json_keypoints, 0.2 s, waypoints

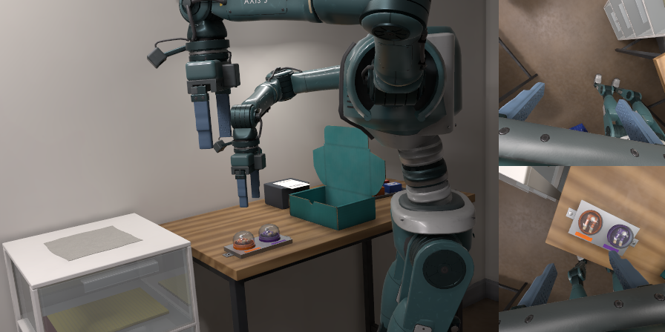R 405 -33 156, 1 0 -100, -14 -99 0, 80. L 347 429 385, 0 0 -100, 0 -100 0, 110. Base. Camera 105 1278 501, 21 -96 -19, -98 -20 -8
{"right": {"points": [403.5, -32.4, 276.0, 411.5, 16.9, 155.9, 397.8, -82.3, 156.0]}, "left": {"points": [347.1, 428.6, 504.8, 347.1, 363.6, 384.8, 347.1, 493.6, 384.8]}, "base": [0.0, 0.0, 0.000]}

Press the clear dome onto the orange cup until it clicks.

{"done": true}
